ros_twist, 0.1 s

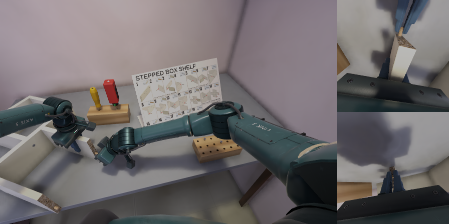R 533 89 36, 43 57 -70, -77 63 4, 6. L 588 158 55, 5 5 -100, -78 62 -1, 18. Base. Head -22 42. Camera 107 -31 579, 69 -28 -67, -37 -93 0

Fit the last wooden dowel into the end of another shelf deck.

right_twist: {linear: {x: 0.000, y: 0.000, z: 0.000}, angular: {x: 0.00, y: 0.00, z: 0.00}}
right_gripper: {position: 0.000}
left_twist: {linear: {x: 0.000, y: 0.000, z: 0.000}, angular: {x: 0.00, y: 0.00, z: 0.00}}
left_gripper: {position: 0.000}
cmd_vel: {linear: {x: 0.000, y: 0.000}, angular: {z: 0.00}}
head: {pan: 0.00, tilt: 0.00}
